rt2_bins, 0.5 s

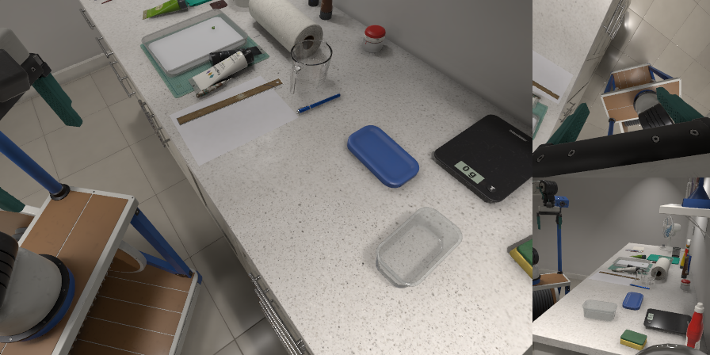R 508 77 361, 0 0 -100, 0 -100 0, 110. Camera 817 -83 626, -16 53 -83, 98 20 -7

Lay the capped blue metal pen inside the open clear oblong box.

0 163 187 104 127 128 147 121
